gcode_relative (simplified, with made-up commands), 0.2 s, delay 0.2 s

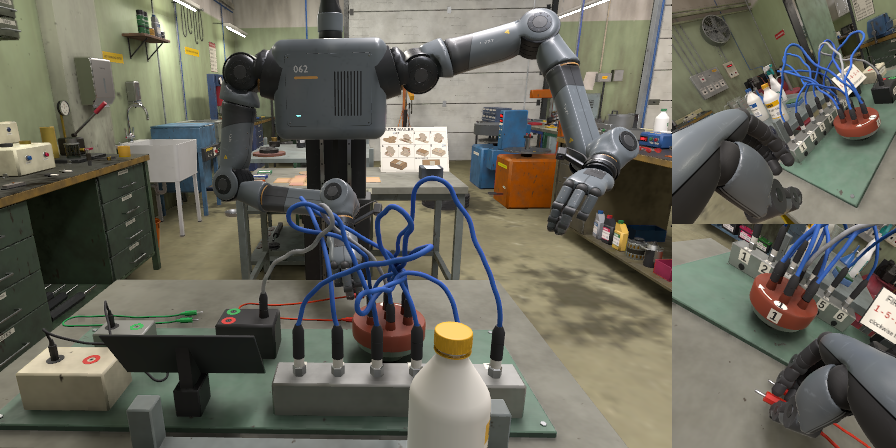R 372 75 54, 0 14 -99, 100 0 0, 5, tips 17 37 123, 25 58 125, 6 58 124, -13 42 60. L 420 470 222, 17 -39 -90, -82 45 -35, 24, tips 16 -27 124, 25 -67 125, 6 -67 125, -13 -41 66. Base. Camera 1281 106 473, -96 -8 -28, -8 100 -1

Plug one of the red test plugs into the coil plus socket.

T1 G91 G1 X2.4 Y-7.4 Z14.4 A-1.8 B-1.4 C5.3 S0.0
T2 G91 G1 X0.0 Y0.0 Z0.0 A0.0 B0.0 C0.0 S23.6
